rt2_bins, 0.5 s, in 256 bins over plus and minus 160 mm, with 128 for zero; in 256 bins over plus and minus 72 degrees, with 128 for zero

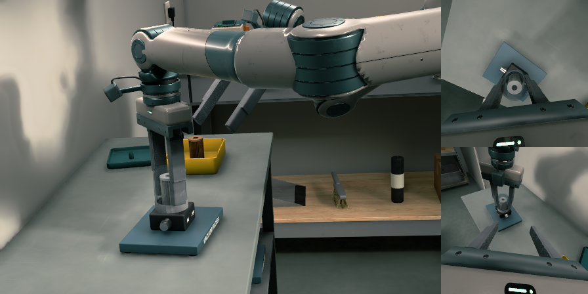R 656 -100 167, 59 47 -65, 62 -78 0, 89. L 748 51 80, 0 0 -100, 47 -88 0, 56. Camera 674 1282 520, -2 -96 -28, -100 4 -7

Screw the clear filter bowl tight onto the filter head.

0 128 128 128 128 128 128 78 128 128 128 128 128 54 163
